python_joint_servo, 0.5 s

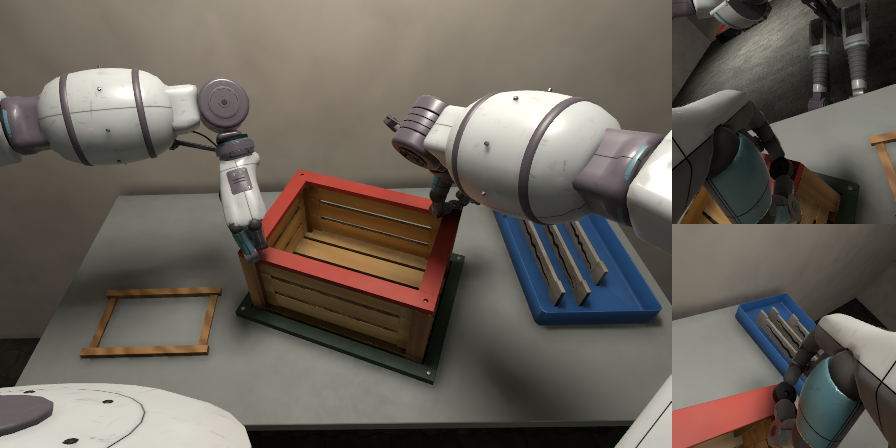R joints 160 30 -125 98 81 -79 108, 835 -158 187, 0 2 -100, 72 -69 -1, 10, tips 24 36 133, 26 77 135, 9 56 78. L joints -28 131 67 104 143 -83 -93, 617 175 184, 1 -2 -100, 75 66 0, 11, tips 24 -36 133, 26 -78 135, 9 -56 79. Torso joints 285. Base. Camera 191 -175 764, 65 28 -71, 36 -93 -3
right.servo_j([2.787, 0.525, -2.181, 1.717, 1.415, -1.387, 1.885])
right.gripper.move(0.010)
right.move_thumb(0.024, 0.036, 0.133)
right.move_index(0.026, 0.077, 0.135)
right.move_middle(0.009, 0.056, 0.078)
left.servo_j([-0.491, 2.279, 1.169, 1.810, 2.492, -1.450, -1.629])
left.gripper.move(0.011)
left.move_thumb(0.024, -0.036, 0.133)
left.move_index(0.026, -0.078, 0.135)
left.move_middle(0.009, -0.056, 0.079)
torso.move(0.285)
base.move(0.000, 0.000, 0.000)

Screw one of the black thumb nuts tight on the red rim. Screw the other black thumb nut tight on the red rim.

right.servo_j([2.676, 0.314, -2.162, 1.346, 1.801, -1.850, 2.586])
right.gripper.move(0.000)
right.move_thumb(0.025, 0.044, 0.130)
right.move_index(0.028, 0.068, 0.131)
left.servo_j([-0.547, 2.467, 1.244, 1.786, 2.311, -1.903, -2.342])
left.gripper.move(0.000)
left.move_thumb(0.025, -0.045, 0.130)
left.move_index(0.028, -0.068, 0.131)
